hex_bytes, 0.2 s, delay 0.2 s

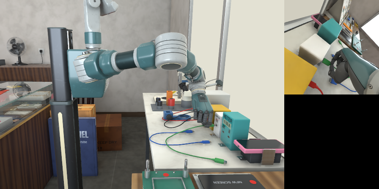R 262 319 797, 0 100 3, 7 3 -100, 0, tips 17 40 106, 19 54 108, 6 45 63, -10 43 56, -22 42 51. Base. Camera 358, 0 22 97, 100 -1 0

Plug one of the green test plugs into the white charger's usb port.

81181C7EF800800800FFF8008008008008008008008008008008008008008008007FC8007FF
